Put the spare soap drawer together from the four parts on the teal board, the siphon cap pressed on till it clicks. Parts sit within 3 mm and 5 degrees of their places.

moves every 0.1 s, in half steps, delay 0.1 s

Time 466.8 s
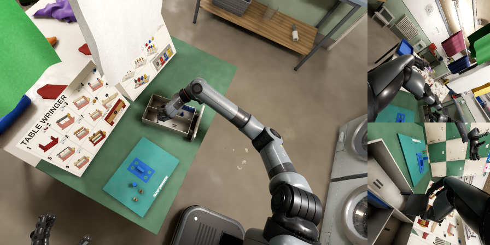C566 R497721355435573521462493408025t517517623i526572625m506545563r486543557e602682311 L444647239537496593592489462096t517513622i529394624m506393625r482393621e503694134

R502510499
R500510500
R500510500
R500512500
R500512500
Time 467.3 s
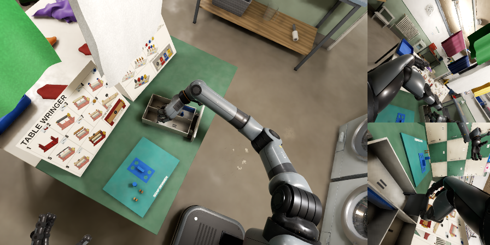C566 R497724355435573521462493408025t517517623i526572625m506545563r486543557e601683311 L444647239537496593592489462096t517513622i529394624m506393625r482393621e503694134

R499512498
R499512498
R500510500
R500510500
R500510500
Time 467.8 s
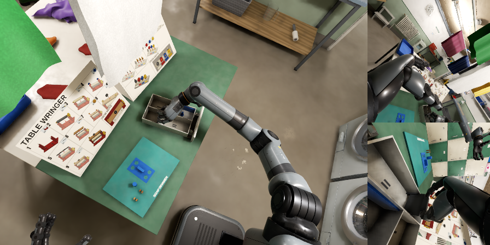C566 R497727355435573521462493408025t517517623i526572625m506545563r486543557e600684310 L444647239537496593592489462096t517513622i529394624m506393625r482393621e503694134

R500512500
R502512499
R502510499
R500510500
R500512500
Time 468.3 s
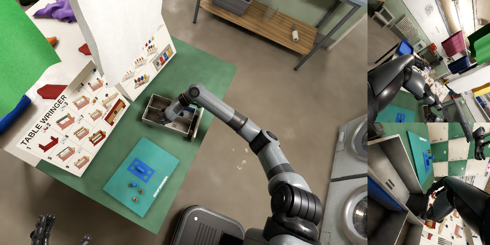C566 R497730355435573521462493408025t517517623i526572625m506545563r486543557e600685309 L444647239537496593592489462096t517513622i529394624m506393625r482393621e503694134

R499512498
R499512498501500497500t500507499
R500500500499500498500t500509499i499492498
Rt500510499
Rt501511498i499490498
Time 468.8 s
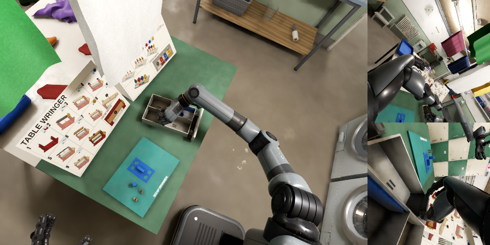C566 R497731355435573521462492408025t517517623i526572625m506545563r486543557e599685309 L444647239537496593592489462096t517513622i529394624m506393625r482393621e503694134

Rt501511499
hold
R500500500
R500500500502500499500t501506499i500494499
Rt500501500i500499500
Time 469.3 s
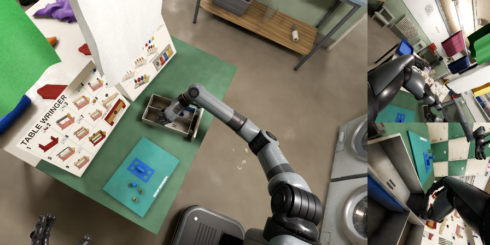C566 R497731355435573521461492408025t516517624i526572625m506545563r486543557e599685309 L444647239537496593592489462096t517513622i529394624m506393625r482393621e503694134

Rt500499500i500501500
Rt500499500i500502500
Rt500498500i500502500
Rt500497500i500503500
hold
Rt500499500
R502498499t500498500i500506500m500500501r500500501
R506488498t501497500i501508500m500499505r500499505
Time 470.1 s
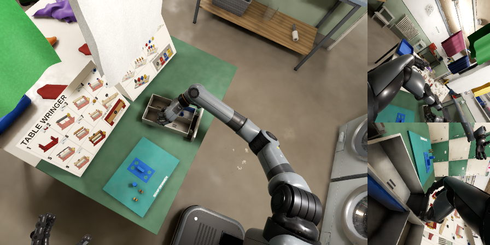C566 R497731355435573522461493408031t516513624i526576625m506545563r486543557e599685309 L444647239537496593592489462096t517513622i529394624m506393625r482393621e503694134

R511476496t500497500i500506500m500500506r500498506
R519462495i500501500m500500506r500498507
R521450494m500500506r500499505
R521446492m500499505
R517452494r500500502
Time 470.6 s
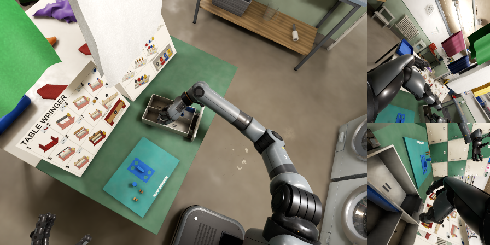C566 R501723354435573522461493408037t516510624i527582625m506544571r487540565e605683310 L444647239537496593592489462096t517513622i529394624m506393625r482393621e503694134

R512466498
R506480498m500500501
R502488499
hold
hold
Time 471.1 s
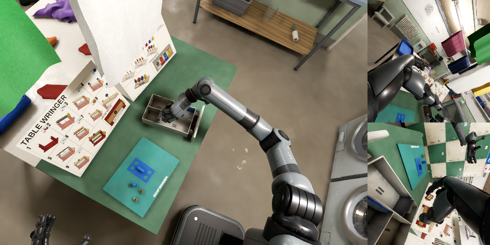C566 R503715353435573522461493408036t516510624i527582625m506544575r487540567e609681310 L444647239537496593592489462096t517513622i529394624m506393625r482393621e503694134

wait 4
Ri500501500
Rt500496501i501506501m500501508
Rt500488501i501511501m500509528
Rt501482499i502519499m500535544
Rt501482498i502517498m500557539
Ri501512498m500546521
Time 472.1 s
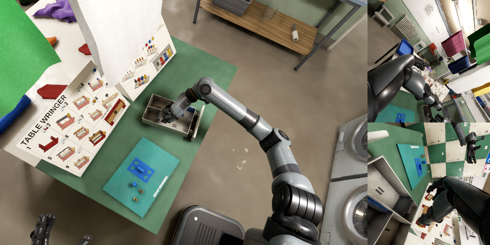C566 R503715353435573522461493408059t516499624i528594626m506553605r487540567e609681310 L444647239537496593592489462096t517513622i529394624m506393625r482393621e503694134

Rm500528503
Rm500513499
hold
hold
R495500487499502496500t500510502i500497501m500497500
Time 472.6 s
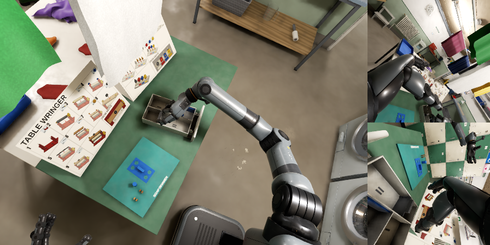C566 R503715353435573522461493408096t517488622i529605624m506606625r487540567e609681310 L444647239537496593592489462096t517513622i529394624m506393625r482393621e503694134

R488502470497502493500t500515502i499492501m500490500
R479504446496502489500t500517501i499489500m500488500e507494502
R472506427496502484500t500513500i499491499m500488500
R466508412495504481500t500513500m500488500
R461508404492504479500t499514500i499494499m500488500
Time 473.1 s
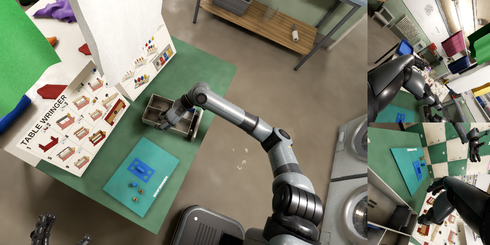C566 R500716343442579521459494409071t517505623i528592626m506594625r487540567e610680310 L444647239537496593592489462096t517513622i529394624m506393625r482393621e503694134

R459508400491504478500t500510500i499489500m500488500
R459508400491504478500i499487500m500488500
R459510400490504480500t500502500i499488500m500489500
R460510402490504480500i499490500m500495500
R460510402489504478500t500502500i500495500m500496500
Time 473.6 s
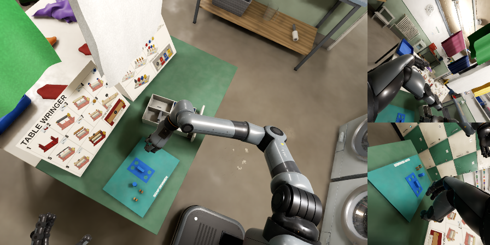C566 R490719316460590517455497411041t517518623i526577625m506575625r487540567e603680312 L444647239537496593592489462096t517513622i529394624m506393625r482393621e503694134

R459510400489504478500t500503500i500497500
R459510400489504478500t500503500
R462510401492504479500t500503500i500497500m500498500
R465508409491504482500t500501500i500499500m500499500
R469508420492504484500t500501500m500501500
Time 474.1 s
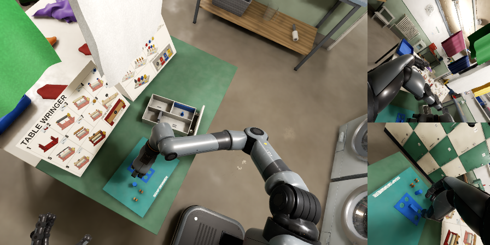C566 R480723289481598510450499413033t517522623i526571625m506571625r487540567e587684311 L444647239537496593592489462096t517513622i529394624m506393625r482393621e503694134

R476506443493502488500i500501500m500501500
R486504465495502493500
R493502481497502497500
R497500493499500498500
hold
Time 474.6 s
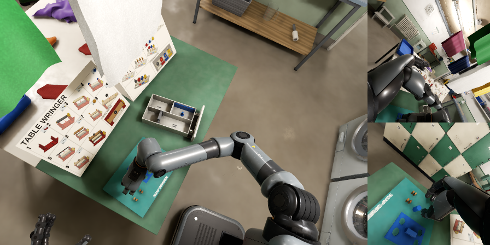C566 R475724275491599506448500415032t517522624i526571625m506571625r487540567e576686308 L444647239537496593592489462096t517513622i529394624m506393625r482393621e503694134

hold
hold
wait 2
R500508500
R500520500
R499536503
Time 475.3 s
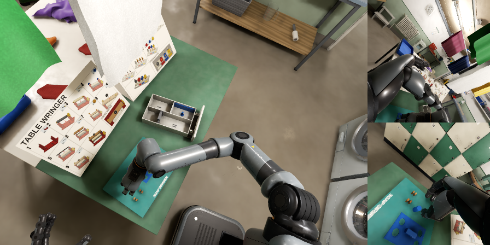C566 R475726275491599506448501414032t517522624i526571625m506571625r487540567e576686308 L444647239537496593592489462096t517513622i529394624m506393625r482393621e503694134

R497544503
R497548503498500501500
R497546503t500503500i500497500m500497500
R497536503t500505500i500495500m500495500
R498524501m500495500
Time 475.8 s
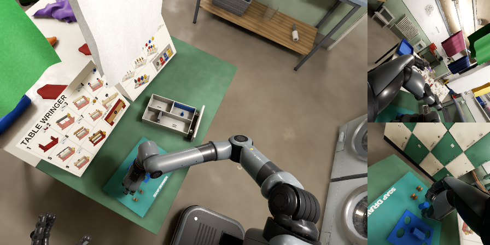C566 R474737276491600505448500414029t517524624i526570625m506570625r487540567e576689305 L444647239537496593592489462096t517513622i529394624m506393625r482393621e503694134

R500512500t500504500i500495500m500495500
R500504500t500504500i500495500m500495500
Ri500495500m500495500
Rt500504500i500495500m500495500
Rt500504500i500495500m500495500
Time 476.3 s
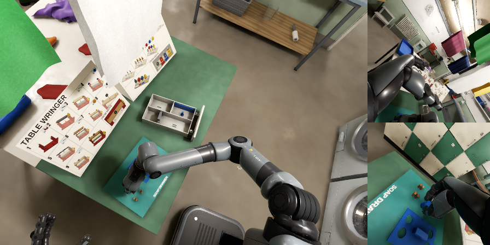C566 R474740276491599505448500414015t517530624i525562625m506562625r487540567e576690304 L444647239537496593592489462096t517513622i529394624m506393625r482393621e503694134

Rt500504500i499495500m500494500
Rt500501500i500498500m500499500
Rt501511497i500495498m500495497r500500499
Rt502522492i499491496m500490494r500500497
Rt503529488i499487494m500487493
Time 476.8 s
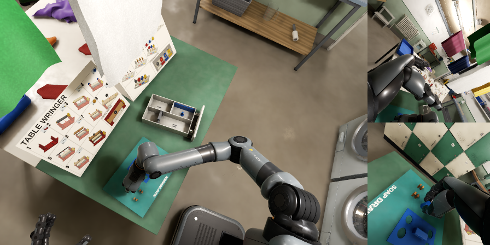C566 R474739276491599505448500414010t517532624i524558625m506559625r487540566e576690304 L444647239537496593592489462096t517513622i529394624m506393625r482393621e503694134

R500498500r500500497
R500486500i499487495m500486493r500500497
R503468503500502500500r500500497
R514454520500510500500r500500497
R527448543500518500500
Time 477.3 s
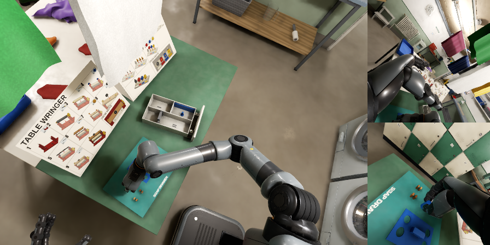C566 R474735277491599505447500415007t518534623i524558624m506559625r487540561e576689305 L444647239537496593592489462096t517513622i529394624m506393625r482393621e503694134

R539458567500528500500i499486495r500501497
R549474582502536499500
R554484589502538499500
R554488589500538500500t502525489r500501499
R552488589499538498500
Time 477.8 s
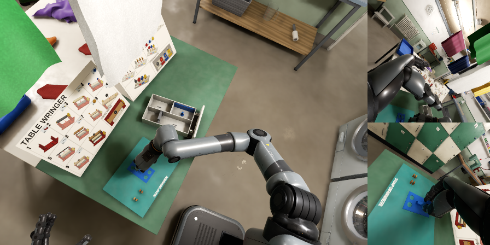C566 R486726297493599508425500434007t518534623i524557625m506559625r487541558e592685310 L444647239537496593592489462096t517513622i529394624m506393625r482393621e503694134

R552488589501538497500e561488498
R552488589502538499500
R554490589500538500500
R554488589501538497500
R554488589501538497500
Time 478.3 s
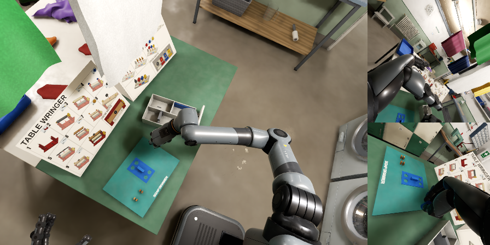C566 R500723321497599510406500465007t518534623i524557625m506559625r487542557e609681310 L444647239537496593592489462096t517513622i529394624m506393625r482393621e503694134

R552488589501538497500
R552488589502538499500
R554488589502538499500
R554488589499538498500
R552490589499540498500
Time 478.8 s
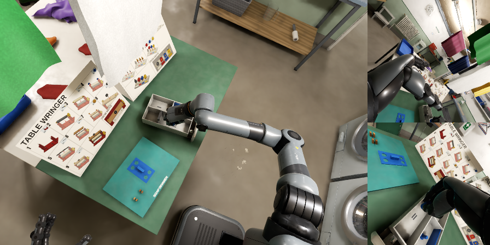C566 R514720345501599510400501500007t518534623i524557625m506559625r487542557e619678308 L444647239537496593592489462096t517513622i529394624m506393625r482393621e503694134

R550498586502538499500
R544516575502532499500
R536532559500526500500
R519534533500516500500
R506530510
